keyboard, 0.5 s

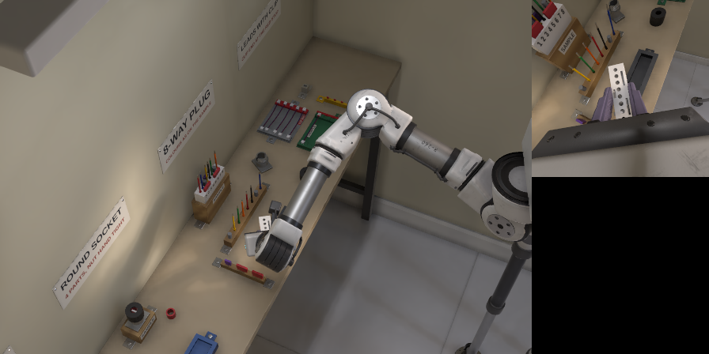R -44 1458 972, -8 72 69, 99 -1 13, 27. Camera 1534, -3 79 62, 100 3 0

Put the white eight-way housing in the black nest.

> d13 f1 w26 e20 x14
